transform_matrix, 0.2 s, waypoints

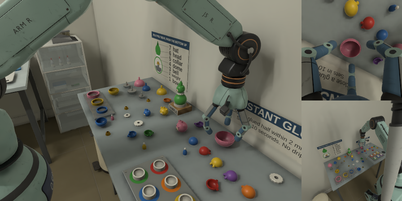R 559 -154 863, 0 0 -100, -9 100 0, 74, tips 0 -45 147, 39 23 147, -39 23 147. Base. Camera 145 -501 1239, 38 79 -47, 89 -45 -4
matrix: -0.996 -0.086 -0.004 0.559 -0.086 0.996 -0.003 -0.154 0.005 -0.003 -1.000 0.863; gripper: 0.074; thumb: 0.000 -0.045 0.147; index: 0.039 0.023 0.147; middle: -0.039 0.023 0.147
base: 0.000 0.000 0.000

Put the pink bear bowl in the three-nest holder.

matrix: -0.996 -0.086 -0.005 0.566 -0.086 0.996 -0.003 -0.152 0.005 -0.003 -1.000 0.848; gripper: 0.064; thumb: 0.000 -0.040 0.147; index: 0.034 0.020 0.146; middle: -0.034 0.020 0.146
